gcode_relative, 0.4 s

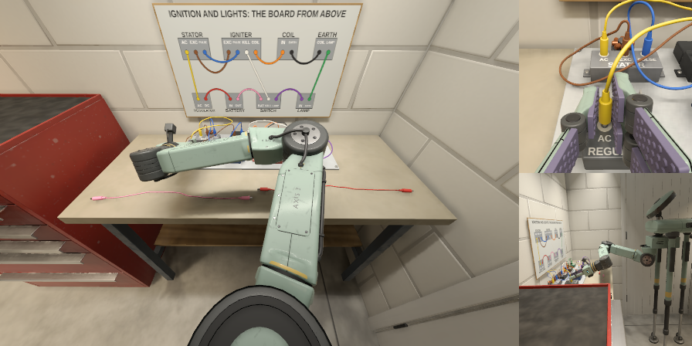R 783 259 77, 92 -1 -39, -1 -100 0, 11. Base. Head 0 43. Camera 239 0 440, 73 0 -68, 0 -100 0

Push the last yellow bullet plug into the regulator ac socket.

G91 G1 X-1.5 Y0.4 Z-7.2 A0.0 B1.7 C-0.1 S1.3
